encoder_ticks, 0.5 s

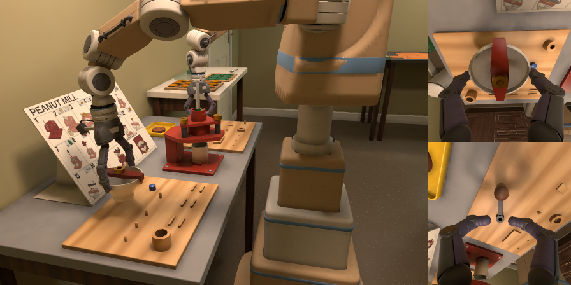R joints 93 25 -126 75 -55 14 -66, 442 -274 79, -4 6 -100, -88 -48 0, 28, tips 0 -23 130, 0 22 131. L joints 94 19 -130 52 -63 29 -143, 476 324 108, -11 0 -99, -1 -100 0, 102, tips 0 60 147, 0 -59 147. Torso joints 521. Base. Camera 64 969 478, 23 -90 -37, -97 -24 -2
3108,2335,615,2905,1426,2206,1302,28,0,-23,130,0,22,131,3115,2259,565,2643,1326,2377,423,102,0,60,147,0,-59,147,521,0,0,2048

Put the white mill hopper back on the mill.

3050,2331,620,2842,1448,2195,1241,28,0,-22,130,0,22,131,3113,2258,564,2640,1327,2378,422,88,0,20,143,0,-1,136,523,0,0,2048
